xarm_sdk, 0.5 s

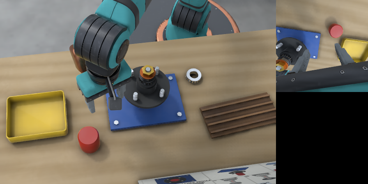R 627 -369 176, 0 0 -100, 43 -90 0, 67. Base. Camera 1027 -364 909, -49 9 -87, 10 99 4
arm.set_servo_cartesian([626.6, -369.2, 175.9, 179.8, 0.0, 25.6])
arm.set_gripper_position(519)
base.move(0.0, 0.0, 0.0)

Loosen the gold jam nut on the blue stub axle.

arm.set_servo_cartesian([550.6, -265.3, 206.3, 180.1, 0.1, 6.1])
